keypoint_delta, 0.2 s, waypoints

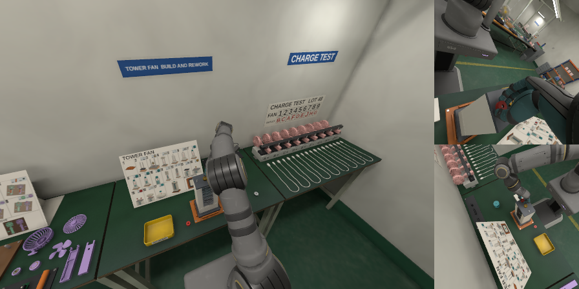R -22 519 455, 0 100 0, -60 0 -80, 15, tips 13 24 104, 21 51 105, 5 54 105. Base. Camera 776, 0 60 80, 100 0 0

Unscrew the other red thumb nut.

R500498501521499484476499516t500495500i500509500m500505500 B500500500
